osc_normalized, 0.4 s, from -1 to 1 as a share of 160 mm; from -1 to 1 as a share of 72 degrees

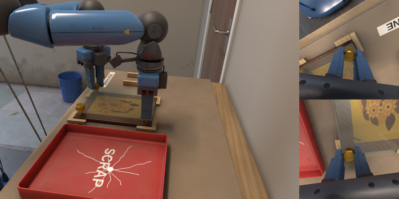R 569 -70 65, 0 0 -100, -7 100 0, 24. L 382 69 66, 0 0 -100, 63 78 0, 24. Base. Camera 622 -622 401, -8 88 -47, 99 11 5

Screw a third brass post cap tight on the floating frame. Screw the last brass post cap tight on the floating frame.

[0.000, 0.000, 0.000, 0.000, 0.000, -0.671, 0.68, 0.000, 0.000, -0.002, 0.000, 0.000, -0.664, 0.67, 0.000, 0.000, 0.000]
